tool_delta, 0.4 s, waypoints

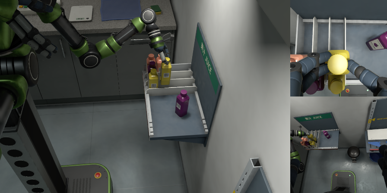R -234 386 591, 61 75 26, 20 17 -97, 126, tips 0 -75 146, 12 74 147, -12 74 147. L 107 936 1141, 40 91 1, 0 2 -100, 23, tips 0 20 144, 12 -20 146, -12 -20 146. Base. Camera 2090, 0 73 69, 100 0 0

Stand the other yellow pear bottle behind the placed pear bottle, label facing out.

R500500500 L497500502498499504485t500484494i500514495m500515495
